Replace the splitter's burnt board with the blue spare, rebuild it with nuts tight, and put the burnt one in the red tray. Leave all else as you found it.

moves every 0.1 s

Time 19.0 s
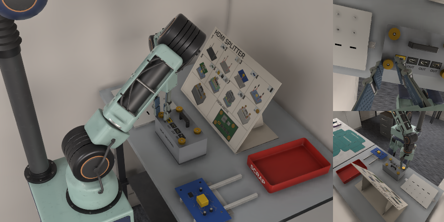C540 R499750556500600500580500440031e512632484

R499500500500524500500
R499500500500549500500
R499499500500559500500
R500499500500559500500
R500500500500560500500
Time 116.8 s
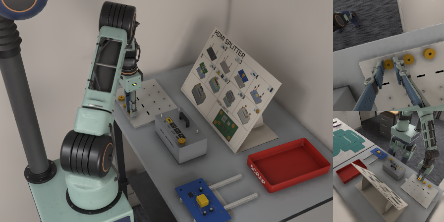C540 R469769582500600501454500589025e471639518

R500503499499500500510
R500503499499500500509
hold
hold
hold
hold
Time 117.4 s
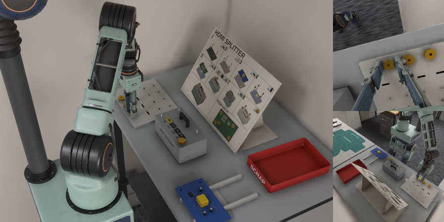C540 R469770582500600500454500589034e471639519

R501483499
R502464498
R504452495
R508451489
R515456481
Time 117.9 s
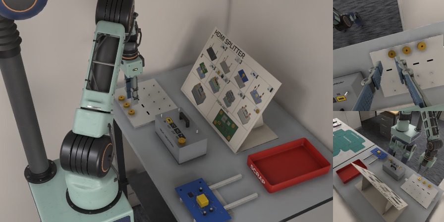C540 R472749579500600500454500589034e471628509

R522463472
R527474465
R530484462
R532493459
R533498458
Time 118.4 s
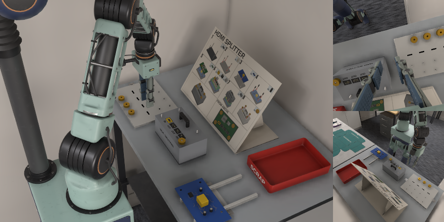C540 R486738561500600500454500589034e475615491

R533500458
R533500458
R533500458
R533500459
R533500458
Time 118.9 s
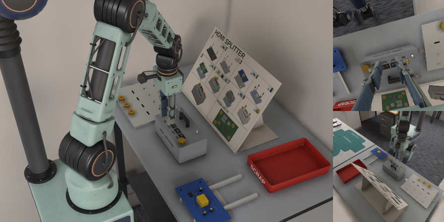C540 R506738535500600500454500589034e478609478

R532501459
R526506467
R518511477
R509508488
hold
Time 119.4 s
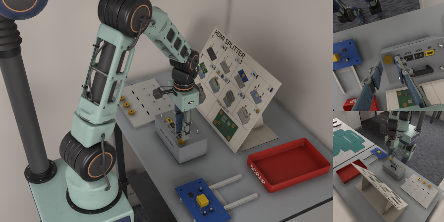C540 R516741522499600500454500589034e481608472

hold
hold
R501500501
hold
R500505500
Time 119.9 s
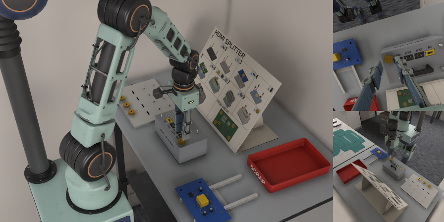C540 R516742522500600500454500589034e481608472

R500514500
R500520500
R500519500
R499514500
hold
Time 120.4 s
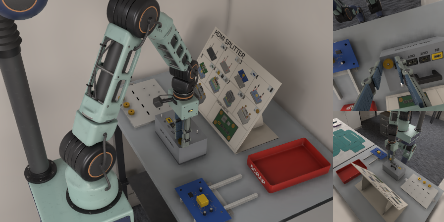C540 R516750522500600500454500589034e485611477

R500501500
hold
R500500500501500500480
hold
hold
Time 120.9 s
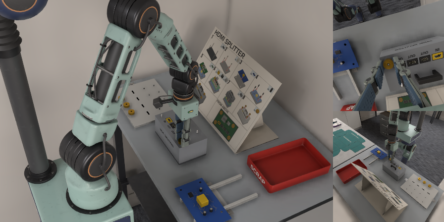C540 R516750522500600501454499589025e485611477

hold
hold
hold
hold
hold
R500500501499475499500
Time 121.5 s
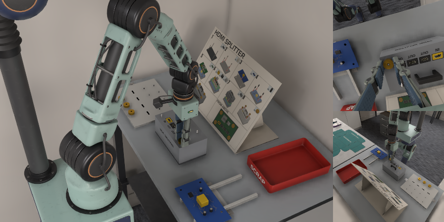C540 R516750522500600500450500587025e485611477

R499500501499450499500
R499500500500441500500
R499499500500441500500
R499499500500441500500
R499499500500441500500
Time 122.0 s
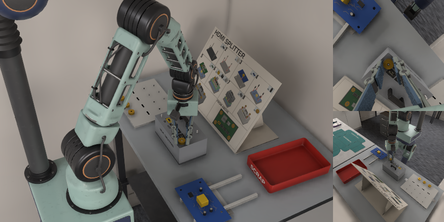C540 R516750522500600500400500495025e491612472

R499499500500441500500e516504487
R499499500500440500500
R499499500500441500500
R500499499500441499500
R500499499500441500500
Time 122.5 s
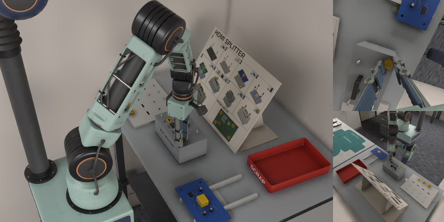C540 R516750522500600500462500408025e499615466

R500499499500441500500
R500499499500440500500
R500499499500445500510
R500499500500466500506
hold
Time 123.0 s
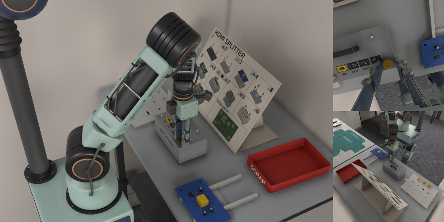C540 R516750522500600500546500411032e507619460

hold
hold
R500500499500500500500
hold
R500500500
hold
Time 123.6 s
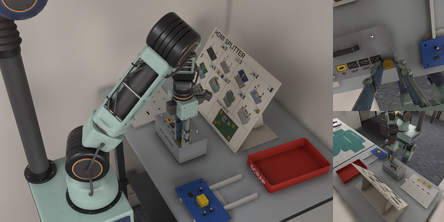C540 R516750522500600500546500411031e507619459

R500500500500504500500
R500500500500525500500
R499500500500547500500
R500500500500557500500
R500500500500559501500
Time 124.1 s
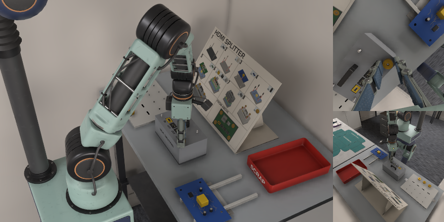C540 R516750522500600500477500403031e502616464

R500500501501559500500
R500500500500559500500
R500500500500559500500
R500500500500558500500
R500500500500558500500
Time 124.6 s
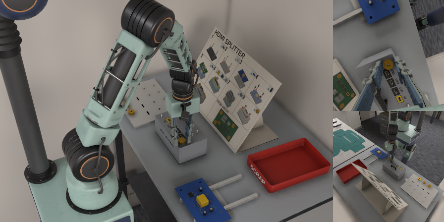C540 R516750522500600500402500478031e493613470

R500500501500559500500
R500500501500559500500
R500500500500559501500
R500500500501559500500
R501500500500558500500
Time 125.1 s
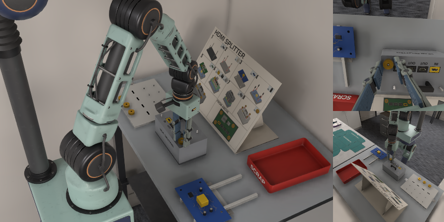C540 R516750522500600500430500571031e487612475

R500500500500559500500
R501500500500560500500
R500500500500559500500
R500500500500558500500
R500500500500559500500
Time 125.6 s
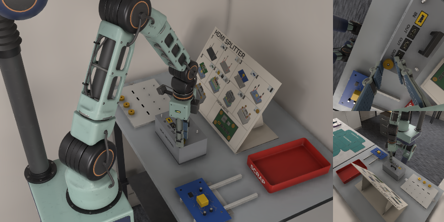C540 R516750522500600500545500590031e480611481

R500500500501559500500
R500500499501558500500e492500506
R501500499500558500500
R501500500500559500500
R500500500500555500488
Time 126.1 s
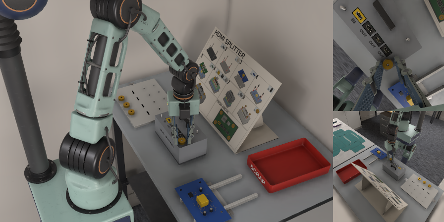C540 R517750522500600500600500499031e475612485

R499500499500534500500
hold
R501500500
R501500500500495500500
R501500500500475500500
